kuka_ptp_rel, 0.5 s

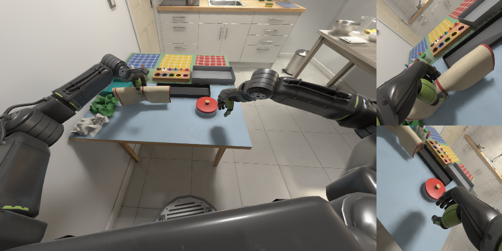R joints 81 64 -79 124 59 -72 54, 462 -221 118, -1 0 -100, 99 16 -1, 28, tips 15 25 125, 21 69 125, 4 69 125, -13 68 122, -27 71 109. L joints 79 27 -74 65 59 -59 28, 685 152 98, 5 -2 -100, -98 20 -5, 36, tips 17 -17 125, 22 -68 126, 4 -67 126, -12 -65 122, -28 -63 109. Torso joints 337. Base. Camera 97 -11 518, 60 -9 -79, -14 -99 0

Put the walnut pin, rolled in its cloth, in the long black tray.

R: GRIP(28.3)
L: PTP_REL {A1 0.16, A2 -0.01, A3 0.09, A4 -0.03, A5 0.11, A6 -0.18, A7 -0.11}
L: GRIP(21.0)
